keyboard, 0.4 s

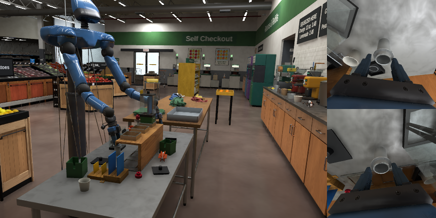R -302 545 1649, 30 95 -8, 24 0 97, 57. L -26 544 2107, 22 95 -22, 70 0 71, 57. Base. Camera 634, 0 18 98, 100 -3 0

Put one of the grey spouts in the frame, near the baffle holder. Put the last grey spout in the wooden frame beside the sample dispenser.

R> d1 s1 x47 L> d1 s1 x40
